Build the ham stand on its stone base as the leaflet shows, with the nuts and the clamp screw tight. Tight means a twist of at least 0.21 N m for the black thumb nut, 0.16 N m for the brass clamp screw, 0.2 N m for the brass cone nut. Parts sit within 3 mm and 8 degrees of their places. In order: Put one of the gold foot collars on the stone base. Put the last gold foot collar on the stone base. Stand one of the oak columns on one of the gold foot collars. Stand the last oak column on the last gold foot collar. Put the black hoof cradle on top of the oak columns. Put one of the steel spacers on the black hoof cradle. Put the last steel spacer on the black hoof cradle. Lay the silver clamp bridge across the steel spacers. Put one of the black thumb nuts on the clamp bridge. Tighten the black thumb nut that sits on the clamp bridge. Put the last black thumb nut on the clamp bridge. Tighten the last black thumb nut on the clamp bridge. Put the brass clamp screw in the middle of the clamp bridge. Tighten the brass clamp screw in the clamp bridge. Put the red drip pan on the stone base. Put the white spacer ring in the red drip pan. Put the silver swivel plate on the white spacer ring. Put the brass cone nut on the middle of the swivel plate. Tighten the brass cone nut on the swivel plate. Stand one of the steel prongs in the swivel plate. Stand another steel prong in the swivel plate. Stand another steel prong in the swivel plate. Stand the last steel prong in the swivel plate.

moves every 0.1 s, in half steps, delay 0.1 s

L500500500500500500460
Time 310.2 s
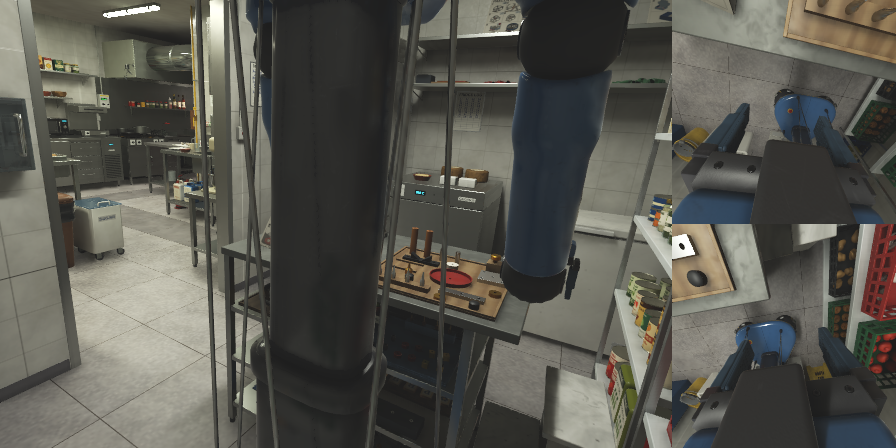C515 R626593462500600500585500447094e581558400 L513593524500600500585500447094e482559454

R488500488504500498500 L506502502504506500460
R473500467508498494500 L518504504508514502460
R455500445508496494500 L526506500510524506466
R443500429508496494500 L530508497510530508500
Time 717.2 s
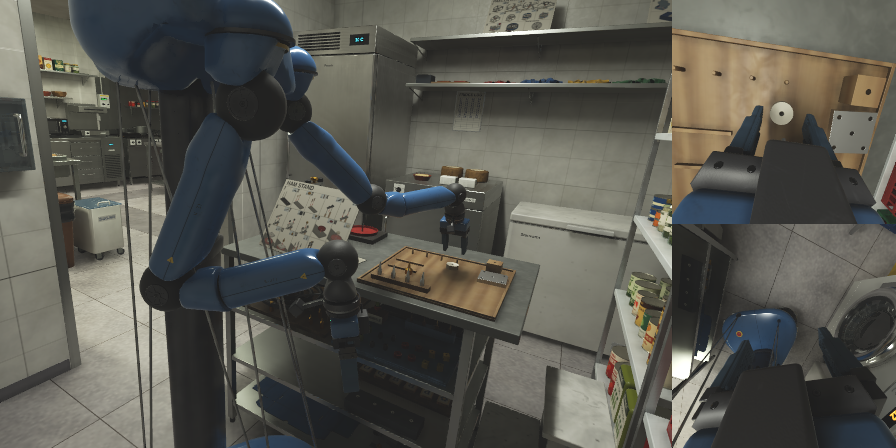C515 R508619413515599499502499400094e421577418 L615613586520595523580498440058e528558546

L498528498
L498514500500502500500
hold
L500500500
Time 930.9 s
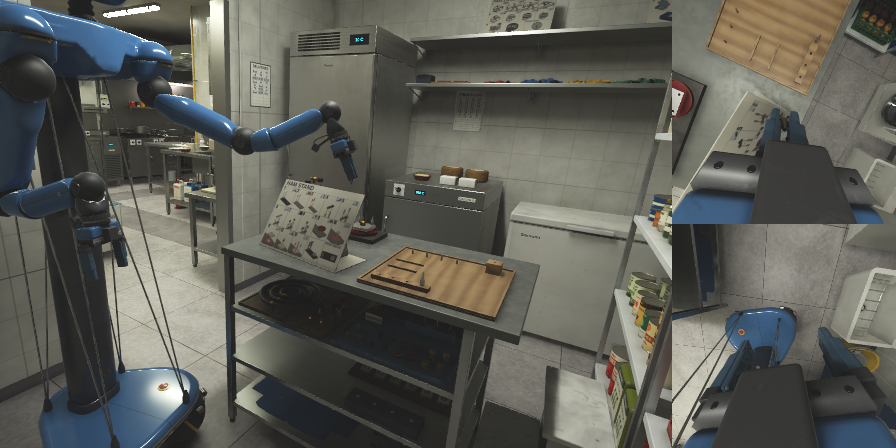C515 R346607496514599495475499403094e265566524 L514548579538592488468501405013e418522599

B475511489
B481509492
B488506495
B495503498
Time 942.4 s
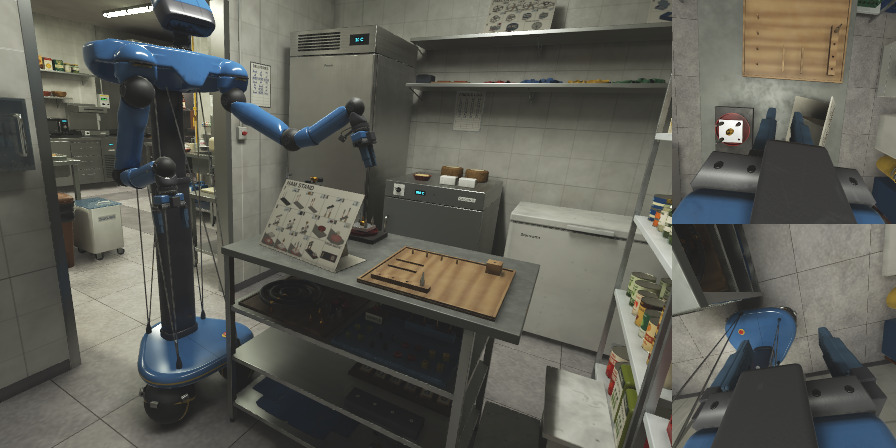C515 R352607599511599491443499418094e284566654 L535541622531592475437501423023e455523672

B502487505
B504479509
B506471512
B508462516
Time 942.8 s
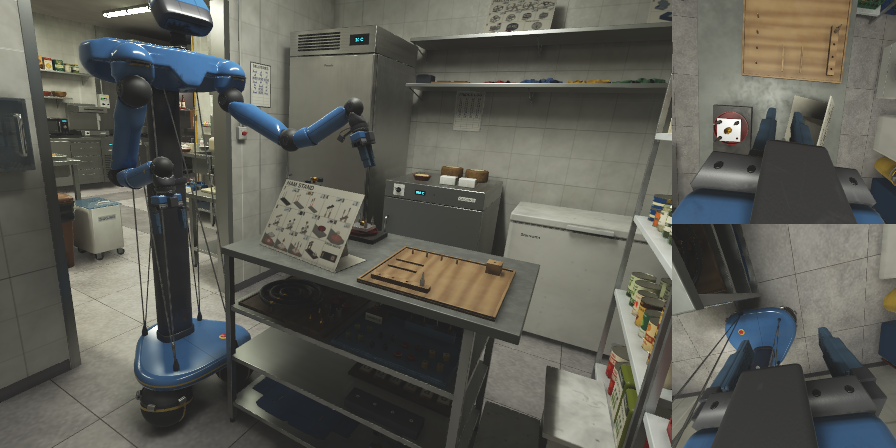C515 R351607594512599491445498417094e282566648 L534541621532592476438500421023e452523669

B510455519
B511449521
B512444524
B513440526
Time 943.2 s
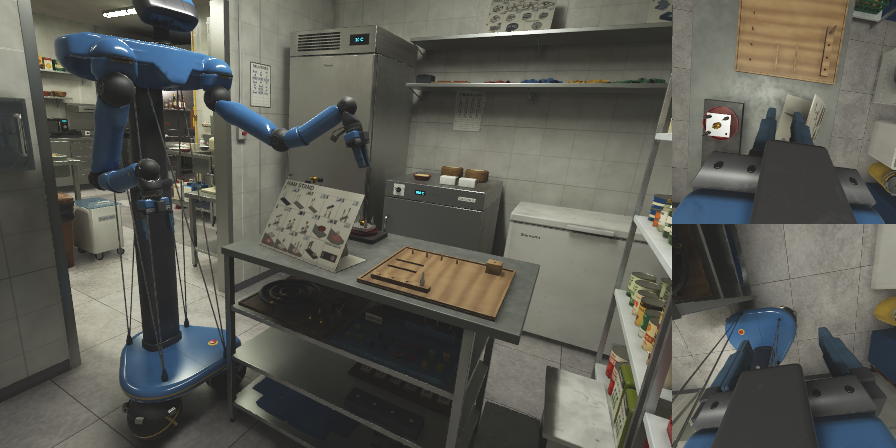C515 R346607576512599492450499414094e276566628 L527541613533592478443501418023e444523658

B515436527
B515434528
B515433529
B515433528
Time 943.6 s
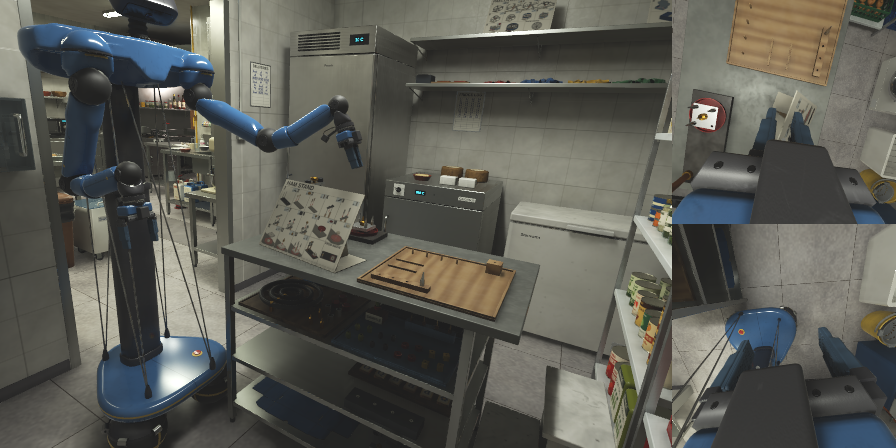C515 R343607551513599493457499410094e268566598 L520541604535592481450501413023e434523642

B515435527
B514437527
B513441526
B512446523
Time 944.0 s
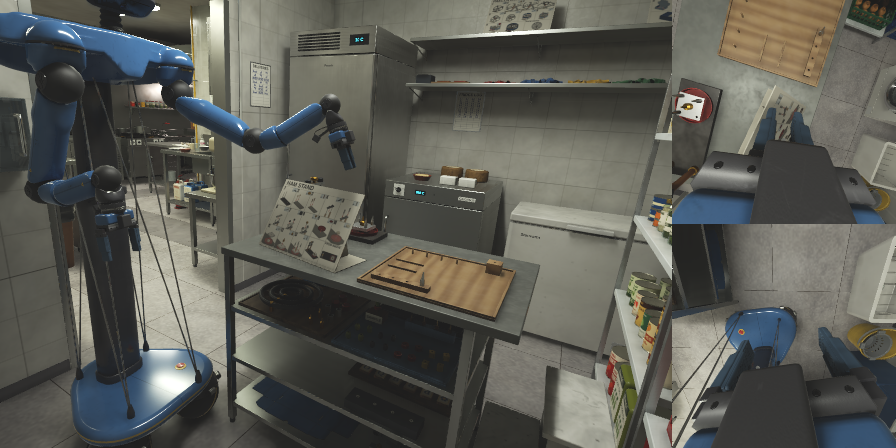C515 R341607525513599494465499406094e263566566 L513541593536592484458501409023e424523624

B510452520
B508458518
B507465515
B506473512
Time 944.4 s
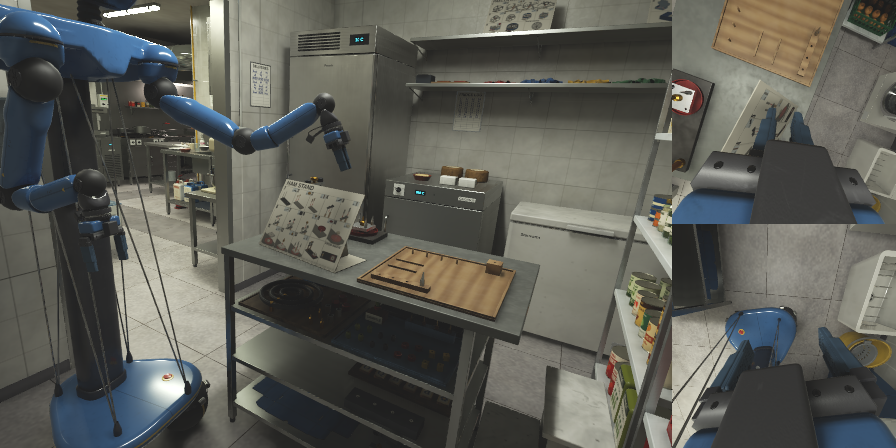C515 R341607507514599495471499404094e261566541 L509541585537592486463501407023e418523610

B504481508
B502490504
hold
B502499501
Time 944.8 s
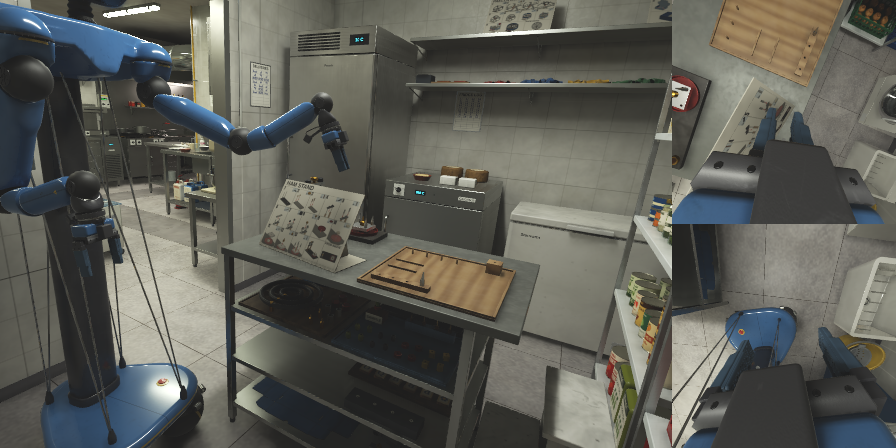C515 R342608501514599495473499404094e260566531 L508541582538592487465501406023e416523604

B506498502
B509496504
B511495505
B514493506
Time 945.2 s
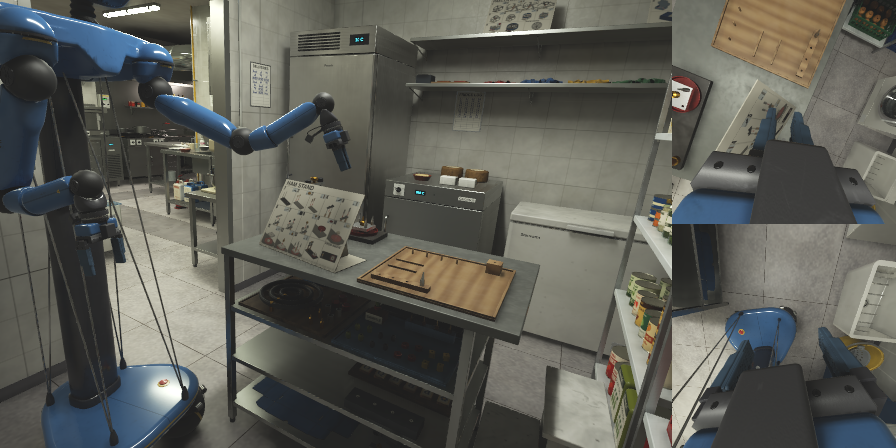C515 R345607501514599495474499404094e263566530 L510541584538592487466500406023e417523603

B518492507
B520491508
B522491509
B524490511
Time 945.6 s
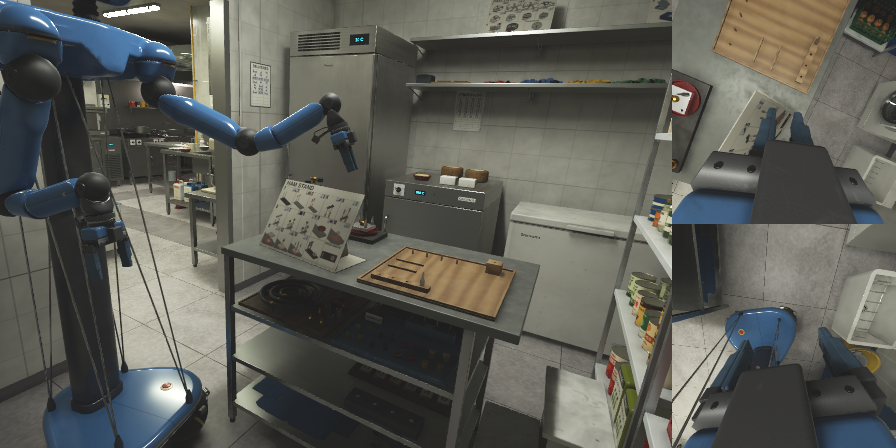C515 R353607495514599495476499403094e269566523 L516541581538592488468501405023e422523600

B526488512
B528487512
B531486513
B533486514
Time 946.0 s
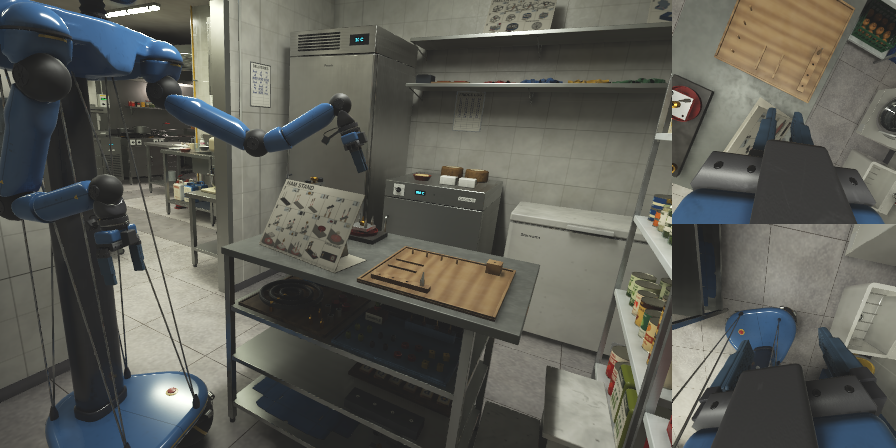C515 R365607488514599496479499402094e280566514 L525541581538592489472501404023e430523596

B534485514
B535485515
B536484516
B537484516
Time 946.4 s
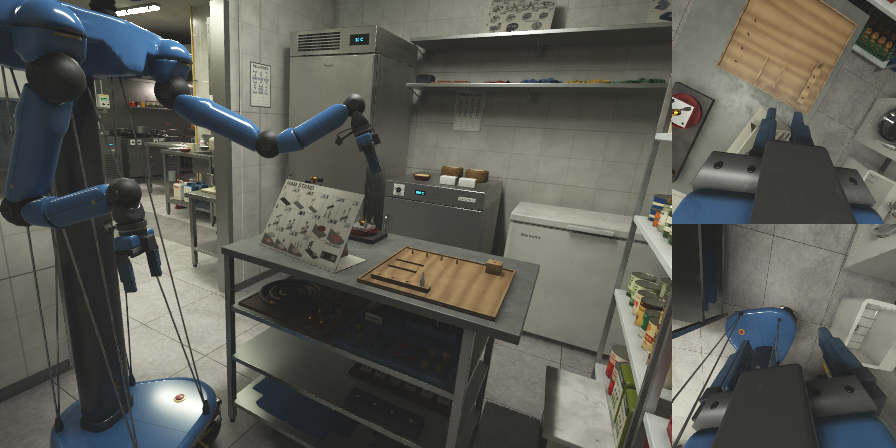C515 R381607480514599497484499401094e295566502 L537541579539592491476501403023e441523590

B538483516
B539483516
B538483516
B538483516
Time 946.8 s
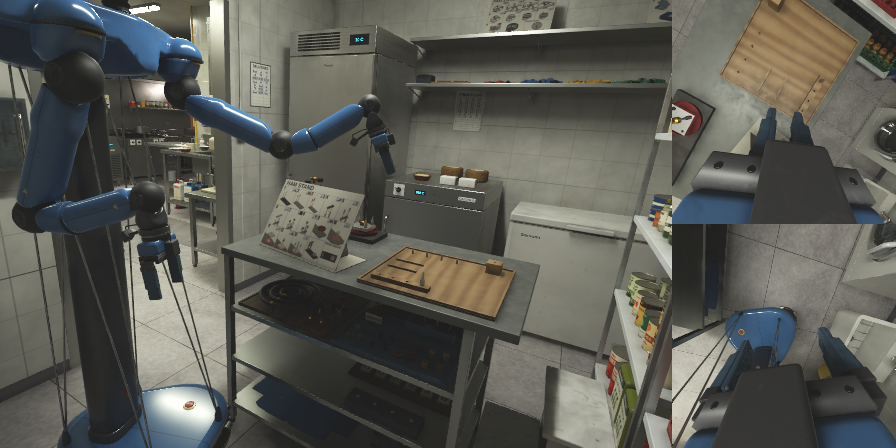C515 R399607471515599497489499401094e312566489 L550541578539592493481501402023e454523585

B538483516
B538484516
B537484516
B536484516
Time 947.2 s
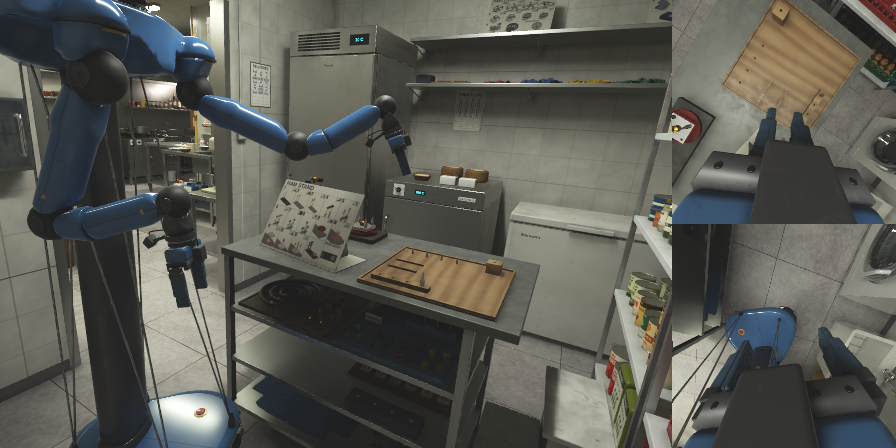C515 R418607464515599498494499400094e330566477 L563541579540592495486501401023e467523580

B535485515
B534485514
B532486514
B531487513
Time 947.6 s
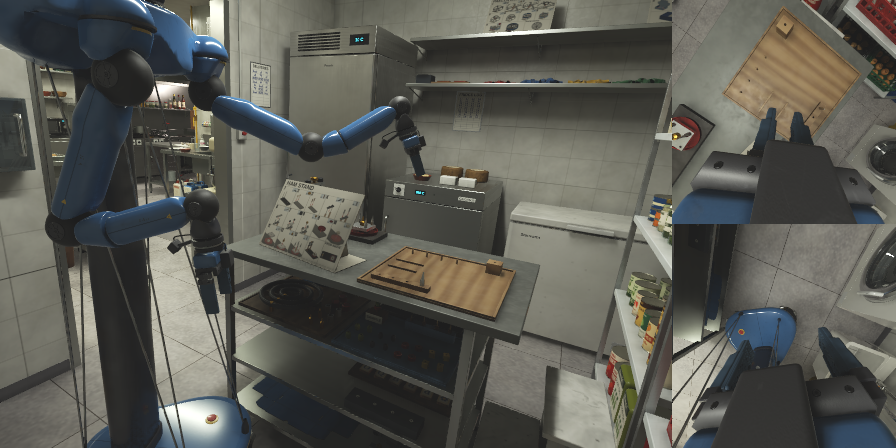C515 R435607458515599499498499400094e346566467 L575541579540592497490501400023e479523576

B529488512
B526488511
B524489511
B522490509
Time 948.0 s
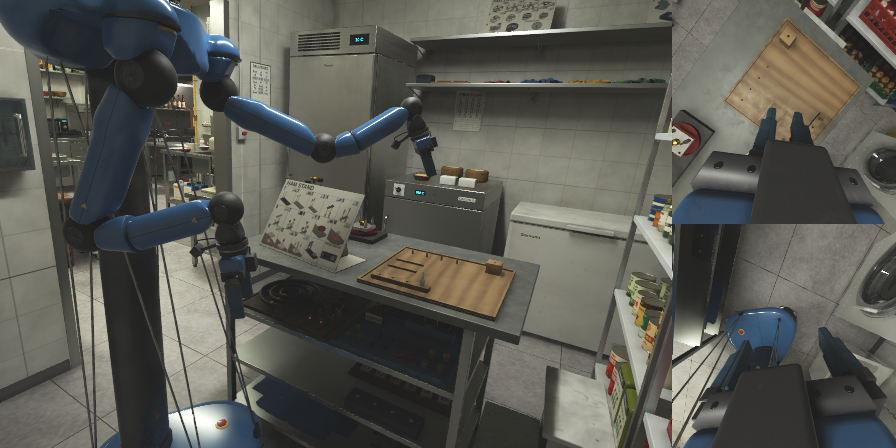C515 R449607454515599499502499400094e361566460 L585542580540592498494501400023e489523574

B519491508
B516493507
B514494506
B511495505
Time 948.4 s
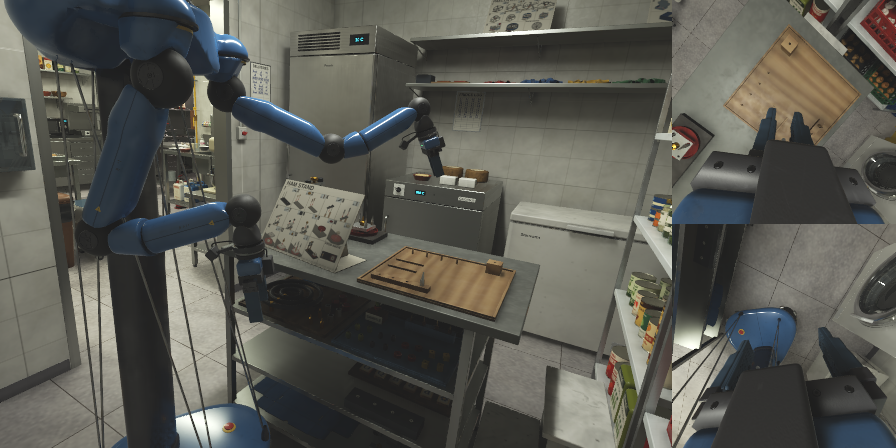C515 R458607451515599500504499400094e371566455 L591541581540592499496501400023e495523572

B508496504
B505498502
hold
hold
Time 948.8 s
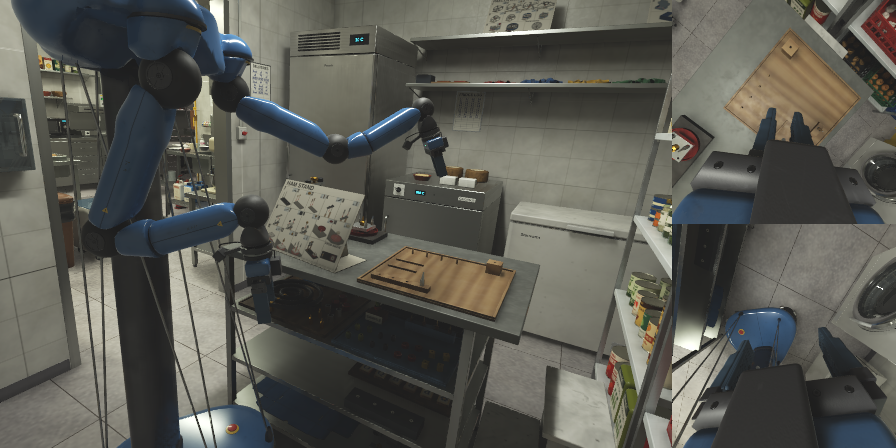C515 R462607451515599500505499400094e375566453 L593542581540592500497501400023e498523571

hold
hold
hold
hold
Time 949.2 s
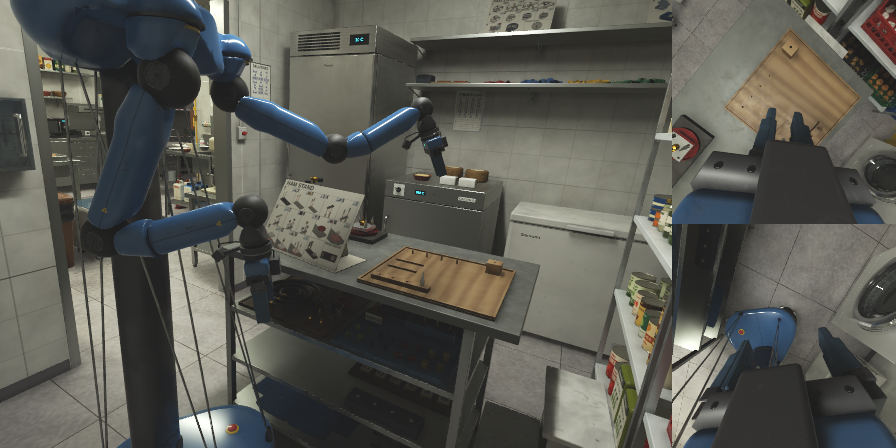C515 R462607451515599500505499400094e375566453 L593541582540592500497501400023e498523571

hold
hold
hold
hold
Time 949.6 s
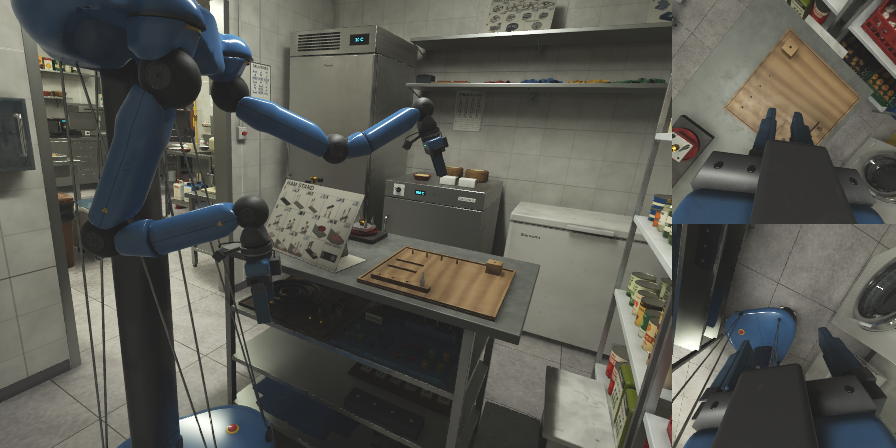C515 R462607451515599500505499400094e375566453 L593541581540592500497501400023e498523571

hold
L494522484500504500506
L487546464500508500500
L481564450500510500500
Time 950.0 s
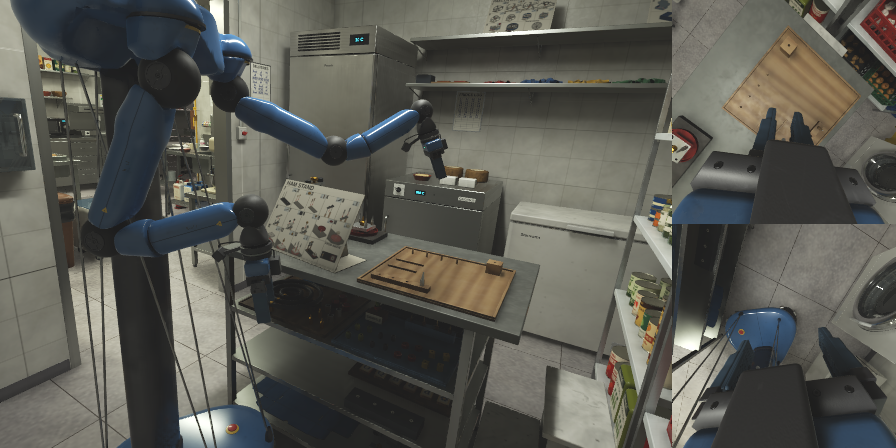C515 R462607451515599500505499400094e375566453 L592545579540592499495501400023e498524571

L479574442500510500500
L477580438500512500500
L477582438500514498500
L477582438498514500500
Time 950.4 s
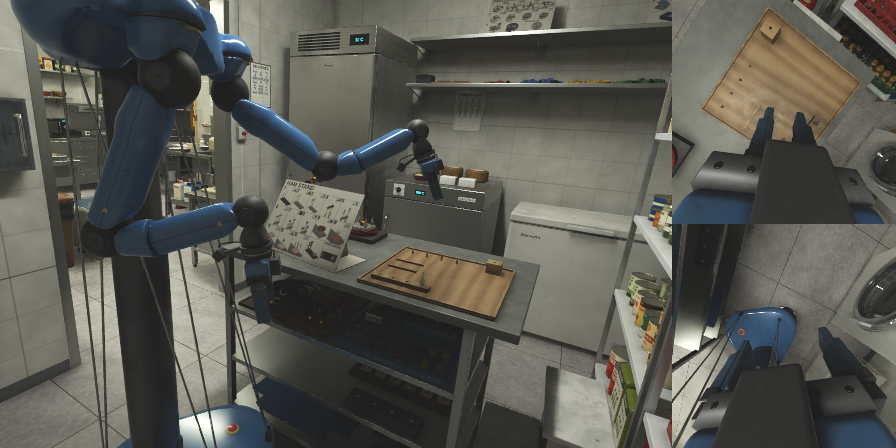C515 R462607451515599500505499400094e375566453 L587561566540592495487501401029e491536565

L477580438498512500500
L477580438500512500500
L475582438500512500500
L475580438500512500500
